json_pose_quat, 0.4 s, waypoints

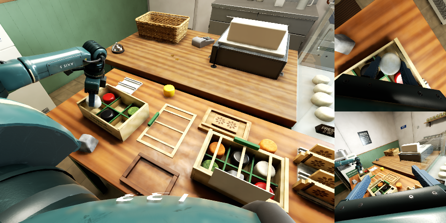R 379 -343 1208, 63 77 -7, 77 -63 -5, 110. L 384 564 950, -22 25 -94, 76 65 0, 52. Base. Head 30 46. Camera 99 40 1399, 60 35 -72, 50 -87 0
{"right": {"position": [0.379, -0.343, 1.208], "rotation": [0.308, -0.668, -0.299, -0.608], "gripper": 0.110}, "left": {"position": [0.384, 0.564, 0.950], "rotation": [0.154, -0.411, -0.896, -0.068], "gripper": 0.052}, "base": [0.000, 0.000, 0.000], "head": [0.522, 0.802]}

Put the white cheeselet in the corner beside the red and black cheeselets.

{"right": {"position": [0.379, -0.344, 1.208]}, "left": {"position": [0.380, 0.566, 0.908], "rotation": [0.153, -0.412, -0.896, -0.069], "gripper": 0.049}}
